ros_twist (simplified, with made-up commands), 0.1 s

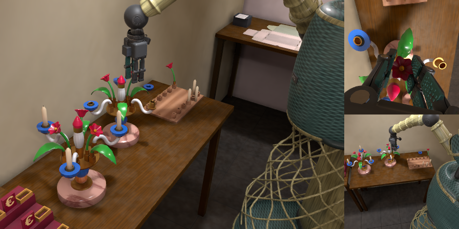R 821 -6 261, 0 -1 -100, -64 77 -1, 31. Base. Camera 726 1263 885, -4 -85 -53, -100 0 8

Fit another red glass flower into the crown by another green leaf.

twist: {linear: {x: 0.001, y: 0.000, z: -0.035}, angular: {x: 0.00, y: 0.00, z: 0.00}}
gripper: {position: 0.001}
cmd_vel: {linear: {x: 0.000, y: 0.000}, angular: {z: 0.00}}
